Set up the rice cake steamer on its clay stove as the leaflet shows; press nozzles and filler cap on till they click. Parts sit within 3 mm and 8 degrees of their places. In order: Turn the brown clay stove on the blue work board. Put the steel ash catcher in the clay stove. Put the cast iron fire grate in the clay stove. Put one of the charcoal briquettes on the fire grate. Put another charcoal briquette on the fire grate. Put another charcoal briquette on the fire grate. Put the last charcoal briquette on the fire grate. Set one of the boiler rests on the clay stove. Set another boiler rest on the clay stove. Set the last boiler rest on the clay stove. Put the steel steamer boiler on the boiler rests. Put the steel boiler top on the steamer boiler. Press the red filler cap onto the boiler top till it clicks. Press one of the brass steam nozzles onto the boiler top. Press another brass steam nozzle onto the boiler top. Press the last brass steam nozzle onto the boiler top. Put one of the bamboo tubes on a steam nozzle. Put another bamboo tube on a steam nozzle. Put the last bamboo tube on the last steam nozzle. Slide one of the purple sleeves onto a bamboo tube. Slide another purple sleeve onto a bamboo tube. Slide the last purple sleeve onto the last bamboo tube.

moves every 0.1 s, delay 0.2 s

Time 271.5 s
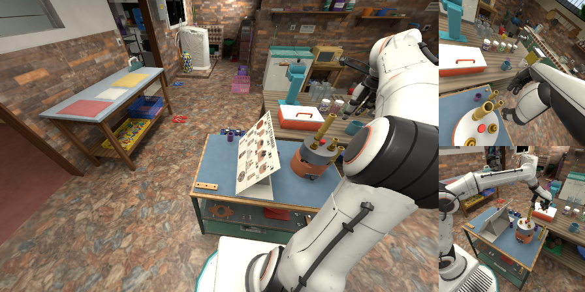C545 R652591391498600505584499554053t522529677i534604678m509603678r486557592l470555584e566540284

R534539511502489508500
R530537519502490507500
R527535523501491507500
R521533524501492506500
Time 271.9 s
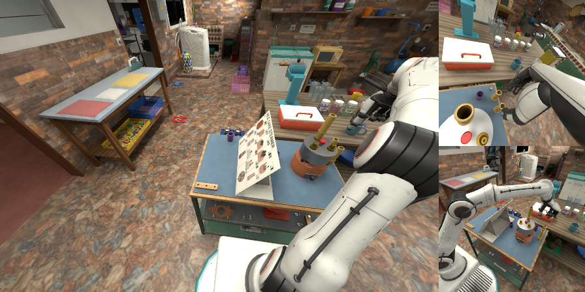C545 R667609397484599504572509569053t522529677i534604678m509603678r486557594l470555584e581550294

R519533522501493505500
R516533520501494504500
R514538517501495504500
R510540514500496503500
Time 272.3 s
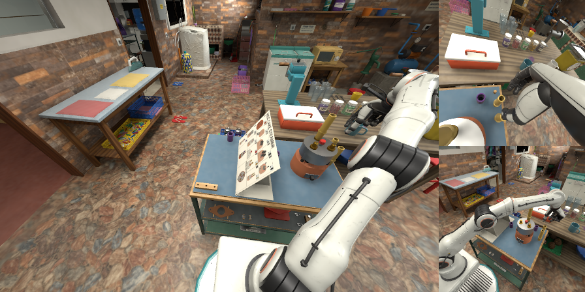C545 R673621406477597502564514576053t522529677i534604678m509603678r486557594l470555584e596570305

R506533508
R502520504501499500500
R500507500
R499502499
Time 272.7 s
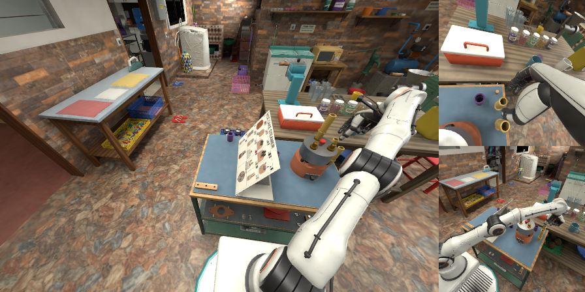C545 R676635410474596500560516579053t522529677i534604678m509603678r486557594l470555584e602583310

hold
hold
R496509501t500505500i500495500m500496500
R493520501t500506500
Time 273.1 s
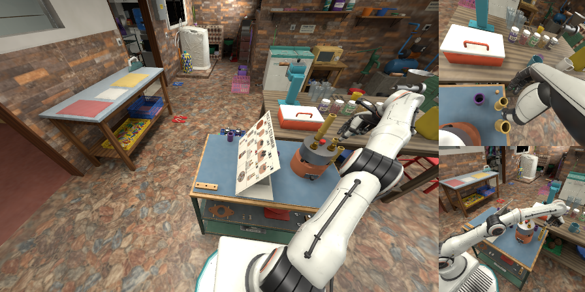C545 R676636410474596501560516579053t522529677i534604678m509603678r486557594l470555584e602582310

R492524501t500505500i500494500m500495500
R493520500t500505500i500494500m500495500
R495511499t500505500i500494500m500495500
Rt499505500i500494500m500495500
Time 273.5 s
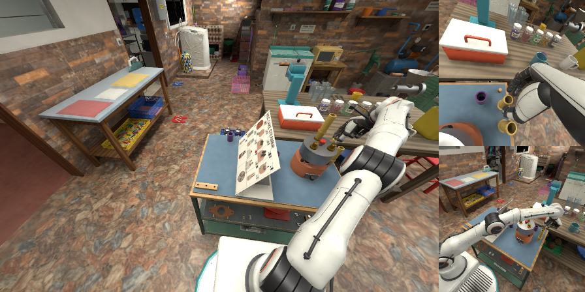C545 R674645410474596501560516579040t522536677i534596678m509597678r486557594l470555584e600579309

Rt499505500i500494500m500495500
Rt500505500i500494500m500495500
Rt500505500i500494500m500495500
Rt500500499i500499499m500495500
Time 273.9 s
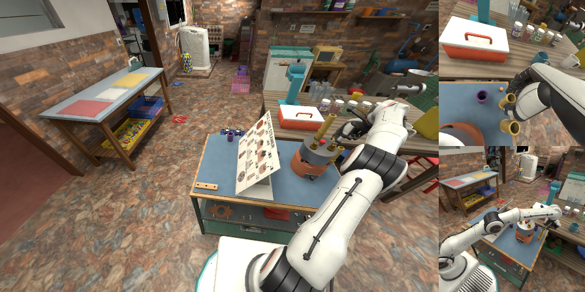C545 R674647410474597501560516579027t521542677i534589678m509591678r486557594l470555584e600578309

Rt500500499i499500499m500499500
Rt501509498i499495499m500499499r499500499l500501499
Rt501514497i499493499m500497498r500500496l500500496
Rt501512498r500500496l501500496
